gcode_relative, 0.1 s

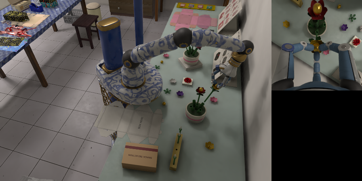R 456 308 243, -14 -38 -91, -66 72 -20, 15, tips 0 -17 132, 14 7 132, -13 7 133. Base. Camera 892 -553 1085, -59 40 -70, 60 80 -5

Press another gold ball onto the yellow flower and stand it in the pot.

G91 G1 X0.0 Y0.0 Z0.0 A0.0 B0.0 C0.0 S0.5
